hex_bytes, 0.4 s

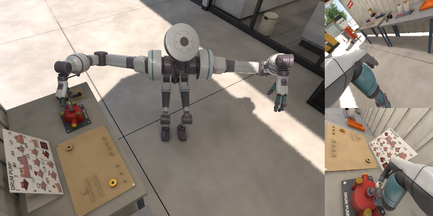R -665 1073 981, -1 100 -3, -21 -4 -98, 9, tips 24 37 133, 26 76 135, 9 56 79. L 705 971 907, 0 100 0, -2 0 100, 119, tips 21 14 152, 30 -130 154, 6 -130 154. Base. Camera 1230, 0 75 66, 100 0 0

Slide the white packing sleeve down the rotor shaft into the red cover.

7FE80986181B813800FFF800800800800800800800800800800800800800800800000800800800800800800800800800800800800
